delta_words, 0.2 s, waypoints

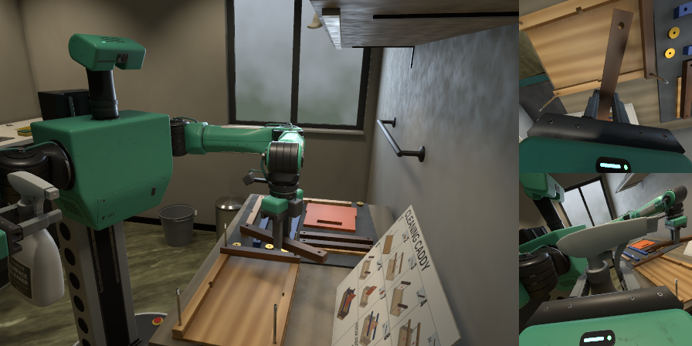R -404 268 584, 44 1 90, 89 17 -43, 51. L 56 411 733, 0 100 0, 61 0 79, 23. Base. Camera 581, 0 31 95, 100 0 0

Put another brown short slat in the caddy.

R up 1 tipaway 0 close 5 L left 36 up 1 near 43 ccw 6 close 23 B500500500
